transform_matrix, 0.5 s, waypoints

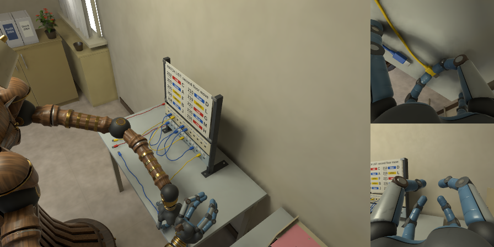R 715 -435 1130, 82 38 42, 57 -51 -64, 49, tips 0 -35 179, 35 0 179, 0 34 179, -35 0 179. L 604 -295 780, 0 0 -100, 99 15 0, 9, tips 0 14 161, 138 0 164, 0 -15 161, -138 0 164. Base. Camera 374 -921 2049, 33 68 -65, 91 -42 2
right matrix: 0.033 0.567 0.823 0.715 -0.768 -0.513 0.384 -0.435 0.640 -0.645 0.418 1.130; gripper: 0.049; thumb: 0.000 -0.035 0.179; index: 0.035 0.000 0.179; middle: 0.000 0.034 0.179; ring: -0.035 0.000 0.179
left matrix: -0.147 0.989 -0.002 0.604 0.989 0.147 -0.003 -0.295 -0.002 -0.003 -1.000 0.780; gripper: 0.009; thumb: 0.000 0.014 0.161; index: 0.138 0.000 0.164; middle: 0.000 -0.015 0.161; ring: -0.138 0.000 0.164
base: 0.000 0.000 0.000

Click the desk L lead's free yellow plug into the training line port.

right matrix: 0.033 0.566 0.823 0.715 -0.768 -0.512 0.383 -0.435 0.639 -0.645 0.418 1.129; index: 0.034 0.000 0.179; middle: 0.000 0.034 0.178
left matrix: -0.146 0.989 -0.003 0.609 0.989 0.146 -0.002 -0.281 -0.002 -0.003 -1.000 0.827; gripper: 0.000; thumb: 0.000 0.008 0.156; index: 0.123 0.000 0.174; middle: 0.000 -0.003 0.152; ring: -0.123 0.000 0.174
